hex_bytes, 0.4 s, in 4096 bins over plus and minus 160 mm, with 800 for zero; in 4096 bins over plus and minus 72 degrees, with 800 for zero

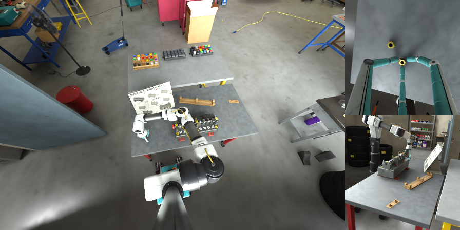R -263 1122 322, 0 100 0, 100 0 2, 28, tips 0 -20 199, 18 11 200, -18 11 199. Base. Camera 1135, 0 89 46, 100 0 0

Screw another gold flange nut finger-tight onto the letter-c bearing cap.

80380280F800800800D808008138007EB7F47FE81B7F2800800800800
